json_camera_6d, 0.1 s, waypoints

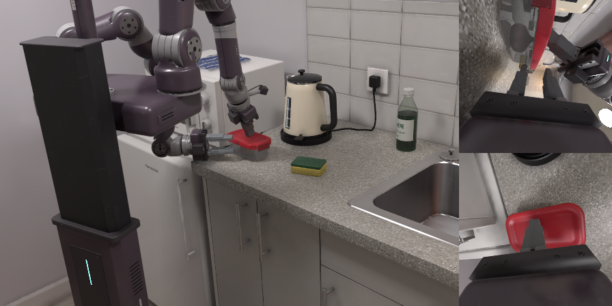R 66 -70 1794, 26 66 71, 60 47 -65, 0. L 0 -29 1753, 99 -3 -16, -9 -92 -39, 34. Camera 696, -8 -92 -38
{"right": {"position": [0.066, -0.070, 1.794], "rotation": [0.760, -0.590, 0.273, 0.597, 0.468, -0.652], "gripper": 0.000}, "left": {"position": [0.000, -0.029, 1.753], "rotation": [0.134, -0.398, 0.907, -0.087, -0.917, -0.389], "gripper": 0.034}}

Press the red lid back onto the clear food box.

{"right": {"position": [0.066, -0.069, 1.794], "rotation": [0.766, -0.575, 0.288, 0.593, 0.458, -0.663], "gripper": 0.000}, "left": {"position": [0.002, -0.030, 1.754], "rotation": [0.134, -0.403, 0.906, -0.099, -0.915, -0.392], "gripper": 0.034}}
